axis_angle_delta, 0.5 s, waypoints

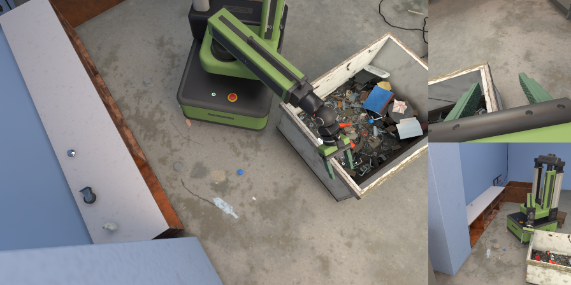R 507 559 388, 54 49 -68, 67 -75 -1, 75. Camera 831 216 1499, -29 -16 -94, -23 97 -9

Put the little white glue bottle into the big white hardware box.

position: 14.1 -15.8 1.1; rotation: 0.06 -0.15 -0.99 21.6
